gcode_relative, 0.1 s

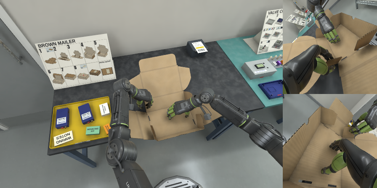R 519 -35 16, 0 1 -100, 13 99 1, 85, tips 15 -3 124, 21 96 125, 4 97 125, -12 97 122, -28 97 106. L 598 148 82, -3 1 -100, 2 100 1, 17, tips 15 -29 124, 24 -61 125, 6 -61 126, -10 -40 66, -22 -39 60. Base. Camera 198 252 848, 53 -11 -84, -22 -97 -1

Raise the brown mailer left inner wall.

T1 G91 G1 X0.0 Y0.0 Z0.0 A0.0 B0.0 C0.0 S86.6
T2 G91 G1 X0.0 Y0.0 Z0.0 A0.0 B0.0 C0.0 S8.9
T2 M100 (thumb) 0.1 -2.2 -0.3
T2 M100 (index) 0.0 1.7 0.0
T2 M100 (middle) 0.0 1.7 0.0
